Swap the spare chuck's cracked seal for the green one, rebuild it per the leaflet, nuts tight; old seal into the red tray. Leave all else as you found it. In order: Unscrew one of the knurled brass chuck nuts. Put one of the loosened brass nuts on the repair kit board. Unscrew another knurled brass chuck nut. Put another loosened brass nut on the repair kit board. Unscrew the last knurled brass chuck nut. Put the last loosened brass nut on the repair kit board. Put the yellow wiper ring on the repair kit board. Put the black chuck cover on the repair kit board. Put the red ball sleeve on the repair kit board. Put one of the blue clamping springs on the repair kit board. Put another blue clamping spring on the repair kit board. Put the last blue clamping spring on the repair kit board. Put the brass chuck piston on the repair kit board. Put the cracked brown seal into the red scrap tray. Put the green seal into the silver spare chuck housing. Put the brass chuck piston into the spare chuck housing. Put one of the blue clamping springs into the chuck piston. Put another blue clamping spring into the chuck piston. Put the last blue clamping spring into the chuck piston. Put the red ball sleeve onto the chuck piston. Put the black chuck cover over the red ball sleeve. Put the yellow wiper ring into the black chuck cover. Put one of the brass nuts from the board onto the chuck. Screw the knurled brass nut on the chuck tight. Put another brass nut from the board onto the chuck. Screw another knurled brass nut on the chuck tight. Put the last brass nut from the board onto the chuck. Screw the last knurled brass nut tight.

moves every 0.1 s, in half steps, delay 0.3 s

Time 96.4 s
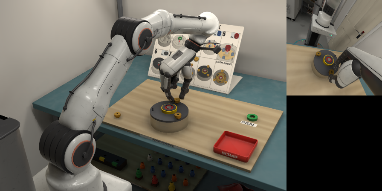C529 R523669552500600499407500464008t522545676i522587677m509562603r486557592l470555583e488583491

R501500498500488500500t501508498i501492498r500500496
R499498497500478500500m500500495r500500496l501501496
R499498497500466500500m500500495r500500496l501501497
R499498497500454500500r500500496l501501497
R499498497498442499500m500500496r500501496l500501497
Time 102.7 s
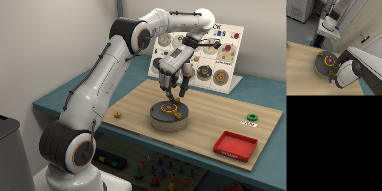C529 R523667551501600499411500454009t521545676i522588678m509562605r486557594l470555584e487584493

Rt500499500i499502500r500500501
R499502497503498499500t500503499i500498499m500500498r500500498l501500498
R499500497501492498500t501507498i501495498m501500495r500500496l501501496
R499498497500482500500r500500496
R501498498500472500500t501508498i501494498m500500495r500500496l501501496
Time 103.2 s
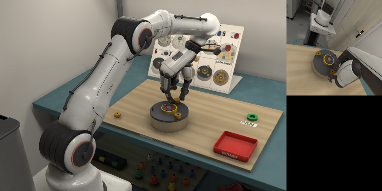C529 R523670551500600500407500465010t521544677i522588678m508562605r486557594l469556585e488583491

R499498497500460500500m500500496r500500496l501501497
R498498499498448499500m500500496r500501496l501501497
R498498499498438499500m500500496r500501496l500501497
R497498496498434499500t500506499m500500496r500501496l500501497
R497498496498432499500m500500496r500501496l500501497
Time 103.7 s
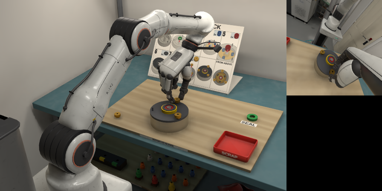C529 R523670551500600501419500441008t522546676i522587677m509563598r486557587l470557579e487584493

R499498497498430499500m500500496r499501496l500501497
R499498497498432499500t499506498m500501496r499501497l500501497
R499498497498432499500
R497498496499430497500r500502499
R497496496499430497500
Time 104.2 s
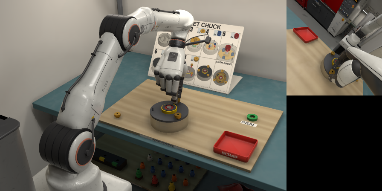C529 R523670551499600501469501405008t522546676i522587677m509563591r486559581l469559574e479582497

R499496497499432497500
R499498497499432497500
R499496497499432497500
R500496496500432500500
R500498496500432500500
